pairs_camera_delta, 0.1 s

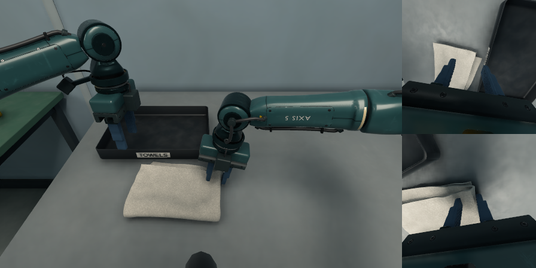R 41 114 523, -13 76 64, 98 20 -4, 30. L -176 4 470, 1 80 60, 8 -60 80, 54. Base. Head 0 40. Camera 1252, 0 -77 -64

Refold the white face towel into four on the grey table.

R: position x=-3 y=+0 z=+0 rotation rx=-0.1 ry=+0.0 rz=+0.0 grip=-3 | base forward=+0 left=+0 turn_left=+0.0
